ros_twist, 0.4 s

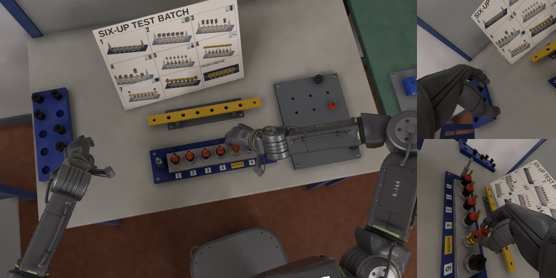R 471 -68 88, 0 0 -100, 74 68 0, 14, tips 12 25 104, 20 53 105, 4 52 104, -8 36 47, -18 35 43. L 543 331 183, 0 0 -100, -100 0 0, 52, tips 12 -7 104, 20 -72 105, 5 -72 105, -8 -34 55, -18 -33 50. Base. Camera 246 88 1170, 24 -7 -97, -30 -95 0

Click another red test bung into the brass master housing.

right_twist: {linear: {x: 0.001, y: -0.003, z: -0.002}, angular: {x: 0.00, y: 0.00, z: 0.00}}
right_gripper: {position: 0.000}
right_thumb: {thumb_x: 0.002, thumb_y: 0.011, thumb_z: -0.005}
right_index: {index_x: 0.000, index_y: -0.005, index_z: -0.001}
right_middle: {middle_x: -0.001, middle_y: -0.006, middle_z: -0.003}
right_ring: {ring_x: 0.000, ring_y: 0.000, ring_z: 0.000}
right_little: {little_x: 0.000, little_y: 0.000, little_z: 0.000}
left_twist: {linear: {x: 0.000, y: 0.000, z: 0.000}, angular: {x: 0.00, y: 0.00, z: 0.00}}
left_gripper: {position: 0.052}
left_thumb: {thumb_x: 0.000, thumb_y: 0.000, thumb_z: 0.000}
left_index: {index_x: 0.000, index_y: 0.000, index_z: 0.000}
left_middle: {middle_x: 0.000, middle_y: 0.000, middle_z: 0.000}
left_ring: {ring_x: 0.000, ring_y: 0.000, ring_z: 0.000}
left_little: {little_x: 0.000, little_y: 0.000, little_z: 0.000}
cmd_vel: {linear: {x: 0.000, y: 0.000}, angular: {z: 0.000}}
